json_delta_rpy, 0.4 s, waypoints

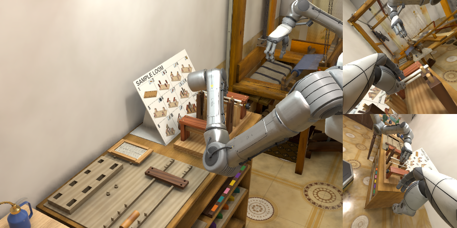R 648 -269 1003, 0 0 -100, 12 99 0, 43, tips 14 21 134, 25 80 136, 7 80 135, -11 43 71. L 648 63 910, 15 -37 -92, -36 84 -40, 3, tips 17 -41 134, 26 -60 136, 7 -61 135, -11 -47 60. Base. Camera -424 1069 1678, 71 -49 -51, -58 -81 -2

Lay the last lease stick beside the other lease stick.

{"right": {"position": {"x": 0.1, "y": -0.1, "z": -0.1}, "rotation": {"roll": 0.0, "pitch": 0.4, "yaw": 0.2}, "grip": 0.42, "thumb": {"thumb_x": -0.2, "thumb_y": -0.1, "thumb_z": 0.0}, "index": {"index_x": 0.0, "index_y": 0.1, "index_z": 0.0}, "ring": {"ring_x": 0.0, "ring_y": 0.0, "ring_z": 0.1}}, "left": {"position": {"x": -0.4, "y": 0.6, "z": -8.0}, "rotation": {"roll": 0.1, "pitch": -0.2, "yaw": 0.2}, "grip": 0.00, "thumb": {"thumb_x": 0.9, "thumb_y": -11.5, "thumb_z": -3.8}, "index": {"index_x": -1.6, "index_y": 7.1, "index_z": -2.6}, "middle": {"middle_x": -0.8, "middle_y": 5.0, "middle_z": -2.7}, "ring": {"ring_x": 0.0, "ring_y": -0.1, "ring_z": 0.0}}, "base": {"forward": 0.0, "left": -0.4, "turn_left": 0.0}}
